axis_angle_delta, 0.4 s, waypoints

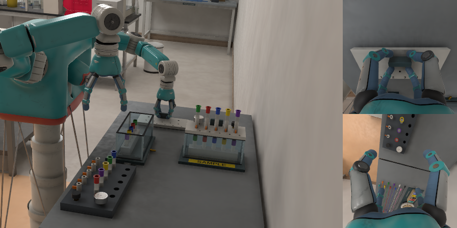R 319 -443 1166, 0 1 -100, 85 -53 -1, 119, tips 0 -66 123, 66 0 124, 0 66 123, -66 0 123. L 429 299 859, -1 0 -100, 75 67 -1, 42, tips 0 28 123, 28 0 123, 0 -27 123, -28 0 123. Base. Camera 551 -1518 1555, -5 93 -36, 99 8 8

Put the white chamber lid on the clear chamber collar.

right position: 0.0 0.0 0.0; rotation: -0.46 0.03 0.89 0.6; gripper: 11.8; thumb: 0.0 0.0 0.0; index: 0.1 0.0 0.0; middle: 0.0 0.0 -0.1; ring: 0.0 0.0 0.0
left position: 0.0 0.0 0.0; gripper: 3.1; thumb: 0.0 -0.5 0.0; index: -0.6 0.0 0.0; middle: 0.0 0.5 0.0; ring: 0.7 0.0 0.0
base: -0.1 0.0 0.0
